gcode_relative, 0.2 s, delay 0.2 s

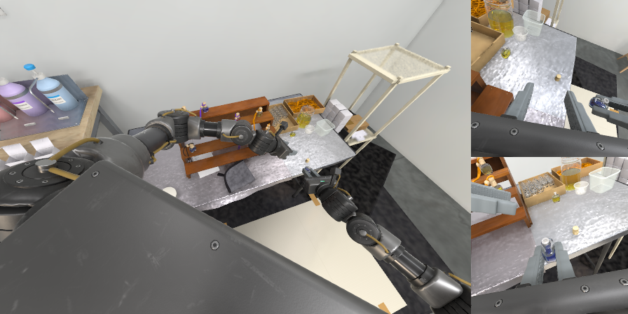R 562 -99 93, 76 46 -46, 52 -85 0, 18. L 615 7 136, 62 -52 -59, -61 -79 5, 50. Camera 115 32 696, 51 26 -82, 45 -89 0

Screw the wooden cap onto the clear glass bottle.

T1 G91 G1 X-11.9 Y-5.1 Z5.5 A0.0 B0.0 C6.3 S0.0
T2 G91 G1 X16.3 Y-28.1 Z-27.0 A0.8 B-0.8 C-1.7 S43.9
